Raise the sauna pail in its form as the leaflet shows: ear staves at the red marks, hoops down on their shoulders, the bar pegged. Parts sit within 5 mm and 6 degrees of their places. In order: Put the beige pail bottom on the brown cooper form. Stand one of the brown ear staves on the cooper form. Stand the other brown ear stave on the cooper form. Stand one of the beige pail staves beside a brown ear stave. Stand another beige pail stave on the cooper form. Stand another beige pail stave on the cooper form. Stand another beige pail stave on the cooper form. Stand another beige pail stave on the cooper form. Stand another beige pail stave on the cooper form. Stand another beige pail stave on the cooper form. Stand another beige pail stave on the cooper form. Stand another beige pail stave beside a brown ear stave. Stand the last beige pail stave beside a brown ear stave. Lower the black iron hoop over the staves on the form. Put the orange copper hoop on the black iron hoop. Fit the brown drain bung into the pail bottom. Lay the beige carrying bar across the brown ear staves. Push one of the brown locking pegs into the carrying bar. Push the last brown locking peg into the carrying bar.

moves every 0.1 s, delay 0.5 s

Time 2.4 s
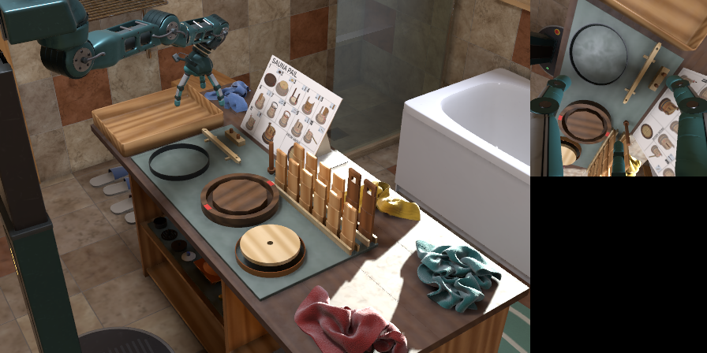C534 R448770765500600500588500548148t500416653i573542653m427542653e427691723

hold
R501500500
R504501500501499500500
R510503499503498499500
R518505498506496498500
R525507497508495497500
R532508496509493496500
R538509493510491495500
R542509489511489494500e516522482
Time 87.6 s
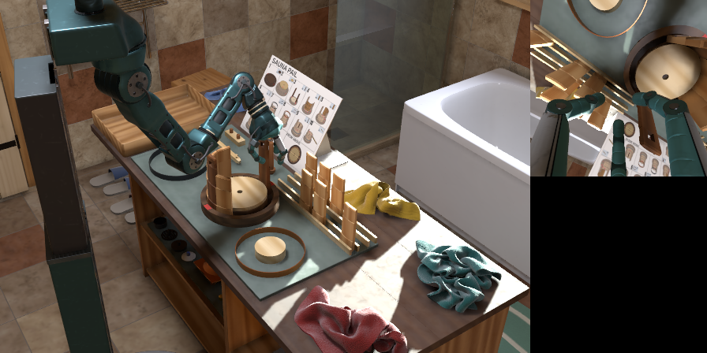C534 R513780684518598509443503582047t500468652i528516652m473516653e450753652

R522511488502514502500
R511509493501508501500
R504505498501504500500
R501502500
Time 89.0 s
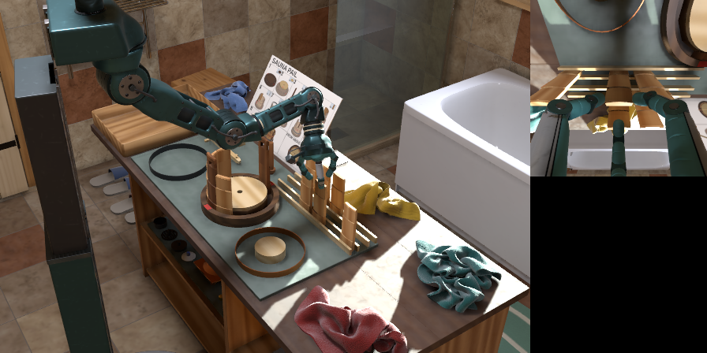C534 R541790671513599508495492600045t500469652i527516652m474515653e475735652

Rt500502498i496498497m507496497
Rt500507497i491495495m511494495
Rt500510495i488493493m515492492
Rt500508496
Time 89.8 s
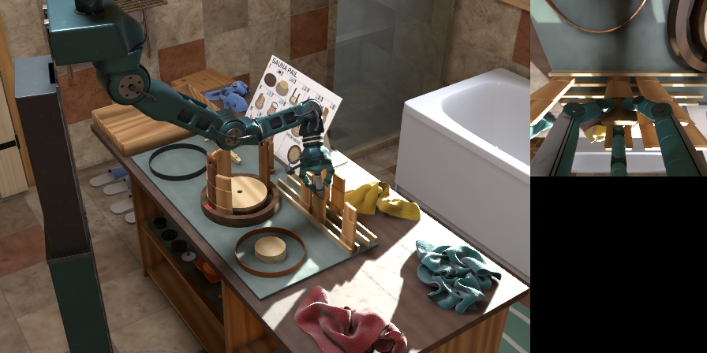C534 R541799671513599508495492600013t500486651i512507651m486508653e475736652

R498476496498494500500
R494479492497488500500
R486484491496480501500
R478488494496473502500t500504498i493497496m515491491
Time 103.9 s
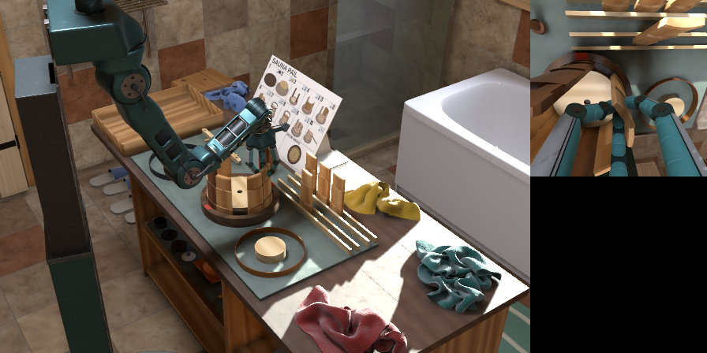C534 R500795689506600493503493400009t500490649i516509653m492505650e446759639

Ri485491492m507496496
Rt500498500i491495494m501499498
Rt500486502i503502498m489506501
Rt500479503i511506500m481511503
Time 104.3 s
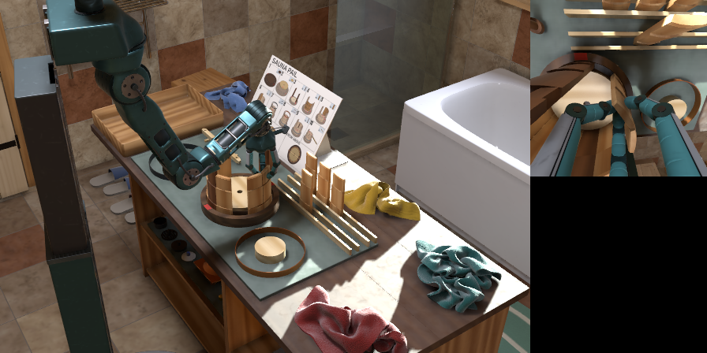C534 R500796689507600493503493400009t500490649i516509653m492505650e446759639

R500499500t500480503i512507501m481511504
R500490500t500490501
R500480500m495503500
R502474498500501500500i501501500
R504473496501503500500
R511477492502507500500
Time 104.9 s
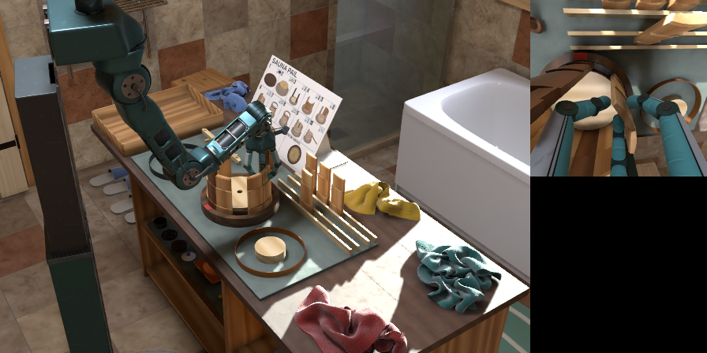C534 R500796689506600493503493400040t500471652i524514652m476514652e446759639

R520483489502511500500
R534489489503518500500
R545494491503523500500
R554499493504528500500
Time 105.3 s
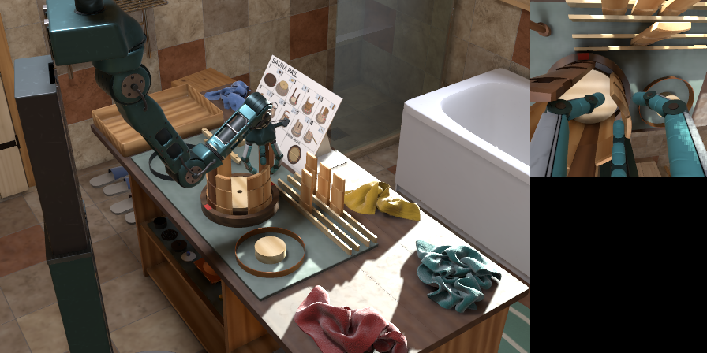C534 R500787688507600494501494400049t500468652i528516653m472516652e448758641

R559502494504530500500
R561505495504531499500
R560506495504531499500
R555508495504529498500
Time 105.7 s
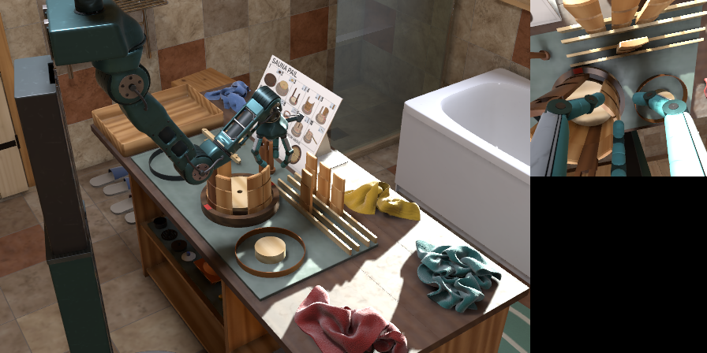C534 R513781684505600496477498403049t500468652i528516653m472516652e456754641

R549510495504526498500
R536513496503519498500
R524512497502513498500
R512510499501507498500
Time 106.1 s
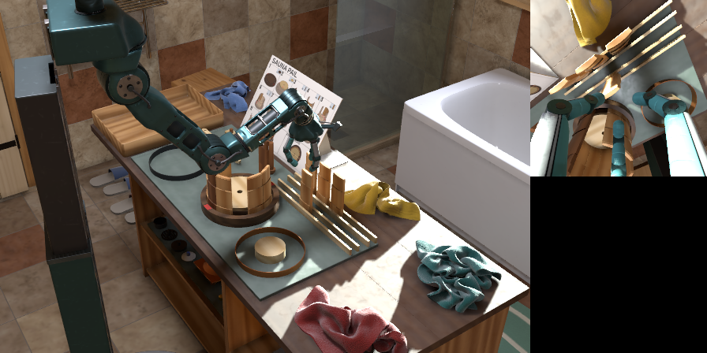C534 R538783682503600500437502422049t500468652i528516653m472516652e468746642

R504506500
R500503500500501499500
R500501500
hold
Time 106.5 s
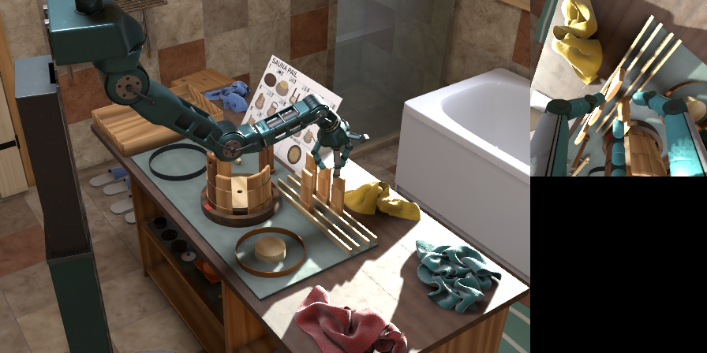C534 R555788681505600503418506444049t500468652i528516653m472516652e476738644

hold
hold
R499510500t500505500i494497499m504498500
R499519500t500511500i490494499m509495500
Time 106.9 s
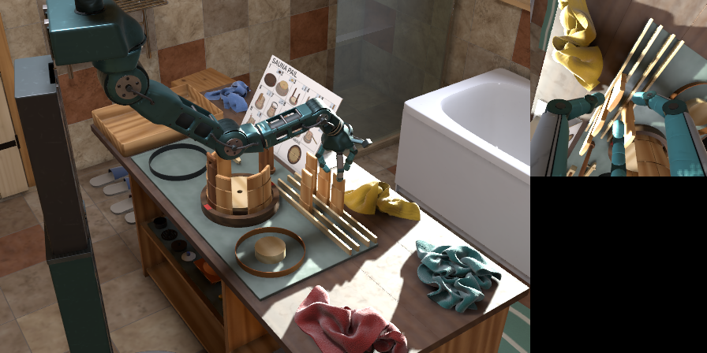C534 R556789681506600503416507446049t500468652i528516653m472516652e477738644

R500523500t500511500i489494500m510494500
R501520500500499500500t500512500i490494500m510494500
R500512500t500505500i496498500m509495500
R500504500t500505500i495497500m504498500
Rt500503500m504498500
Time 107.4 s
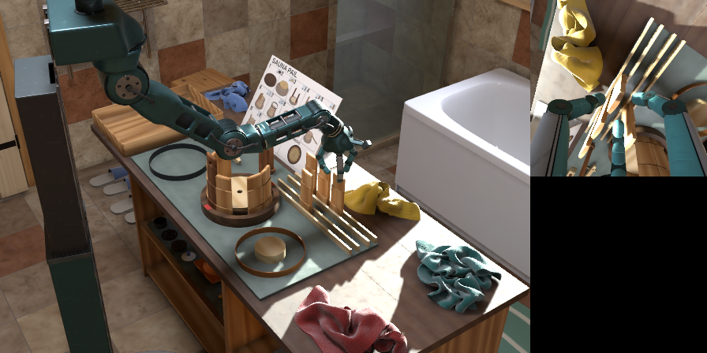C534 R556793681506600503416507446039t500473652i524514652m475515652e476739644

Rt500504499i495497498m504498498
Rt500507496i491495494m509495495
Rt500511494i487493492m512493492
Ri490494494m510494494
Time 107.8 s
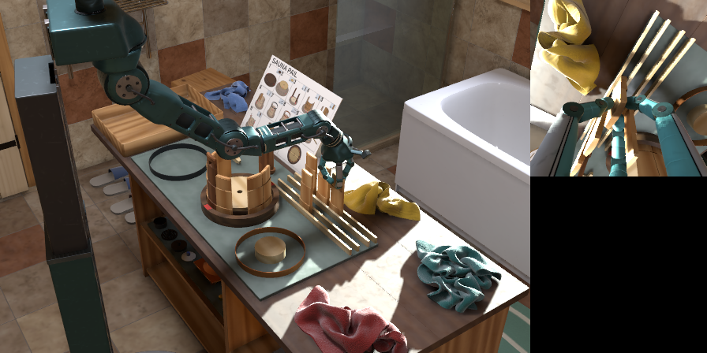C534 R556799681506600503416507446019t500483653i515509653m485509653e477738644

R500498500t500513494i492495496m508495496
R500489500t500512495i493495497m506496497
R499480499i493495497m506495497
R497477495499498501500t500513494i494495496m506495497
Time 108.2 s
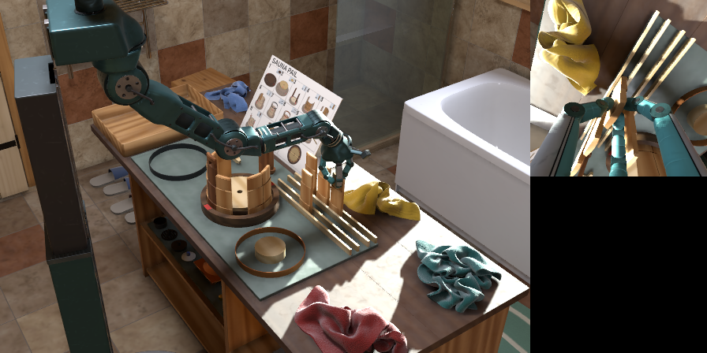C534 R556799681506600503416507446012t500483652i511506650m489506650e477738644

R492478490499496501500i494495496m505495497
R482482483498492501500i494495496m505495497
R471486477498487502500i495494497m505494497
R458490475498482503500i495494497m504494497
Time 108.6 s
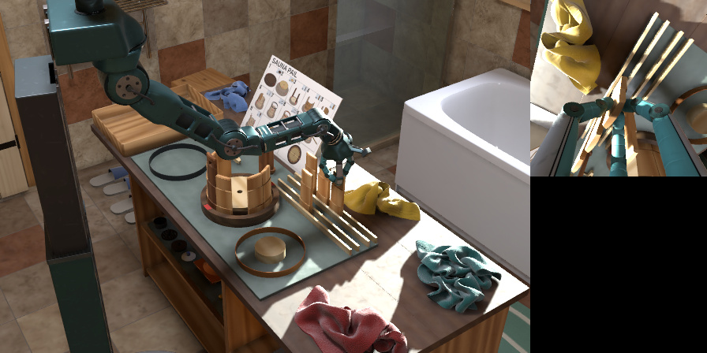C534 R556795681506600503416507446011t500483653i510506651m490506650e476738644

R448492476498479503500i495494497m504494497
R440495481498478504500i495493496m504493496
R438496487499478504500i495493496m504493497
R438497491500478503500i496493496m503493497
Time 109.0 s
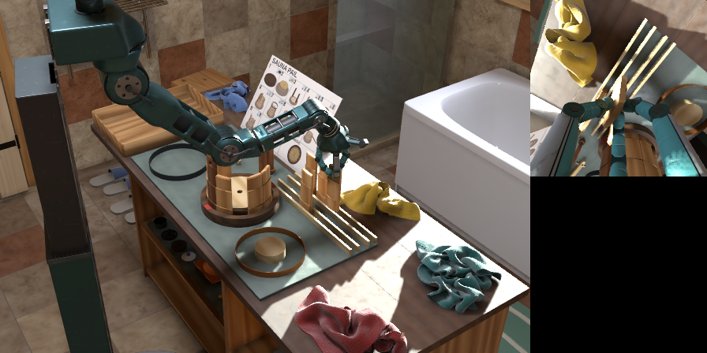C534 R549787674504600502423504436010t500483653i510506650m490506650e472744639

R438498493500478503500t500514493i496493496m503493497
R437498496500477503500i496493497m503493497
R438499499501477503500i496493497m503493497
R443501504502478502500i497493497m502493497
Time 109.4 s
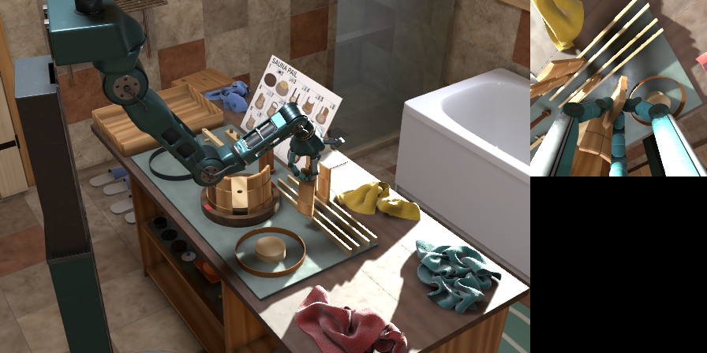C534 R525784665501600500446501416010t500483653i510506651m490506650e458755632

R451503509503479500500i497492497m502492497
R464504513504483499500i497492497m502492498
R476505515504487499500t500514493i497492497m502492498
R488504511503492499500i497492497m502492498
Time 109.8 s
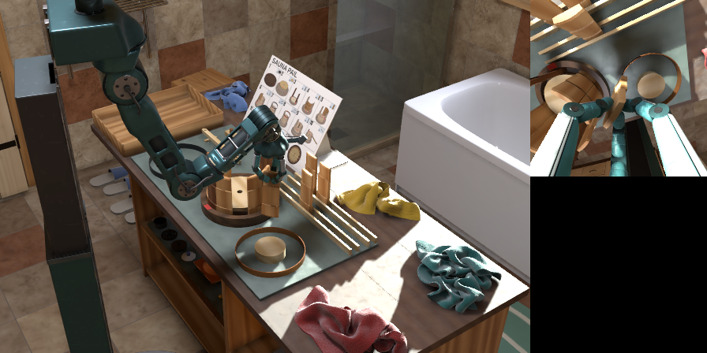C534 R499783663499600501476500403010t500483653i510506651m490506650e443762628

R495502506502496500500i498492497m502492497
R499501503i498492497m502492497
Ri498492497m502492497
Ri498492498m501492498
